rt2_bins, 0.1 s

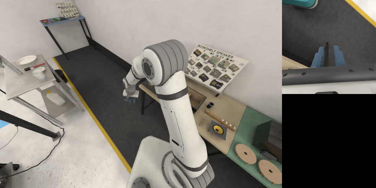R 374 397 165, 1 1 -100, -23 97 1, 24. Base. Head 20 51. Camera -6 176 806, 58 22 -78, 35 -94 0

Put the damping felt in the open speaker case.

0 128 128 128 128 128 128 200 146 127 136 128 128
